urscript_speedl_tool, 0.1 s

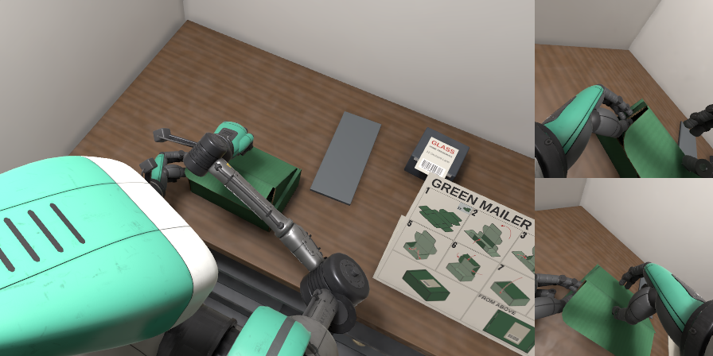R -42 936 627, 4 99 11, 37 -12 92, 44, tips 15 17 124, 24 76 125, 7 76 126, -10 40 66, -21 39 60. L -120 1017 654, 83 39 41, 51 -19 -84, 3, tips 17 -36 125, 25 -54 126, 6 -54 126, -10 -43 56, -22 -42 51. Base. Camera 1124, 4 85 52, 100 -5 0

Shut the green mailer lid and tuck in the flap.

speedl(in_tool([0.000, 0.000, 0.000, 0.00, 0.00, 0.00]), a=5) # right
rq_move(138) # right
set_thumb([0.000, 0.000, 0.000]) # right
set_index([0.000, 0.000, 0.000]) # right
set_middle([0.000, 0.000, 0.000]) # right
set_ring([0.000, 0.000, 0.000]) # right
set_little([0.000, 0.000, 0.000]) # right
speedl(in_tool([0.000, 0.000, 0.000, 0.00, 0.00, 0.00]), a=5) # left
rq_move(255) # left
set_thumb([-0.010, 0.080, 0.020]) # left
set_index([0.010, -0.040, 0.000]) # left
set_middle([0.000, -0.030, 0.000]) # left
set_ring([0.000, 0.000, 0.000]) # left
set_little([0.000, 0.000, 0.000]) # left
set_base([0.000, 0.000, 0.00])
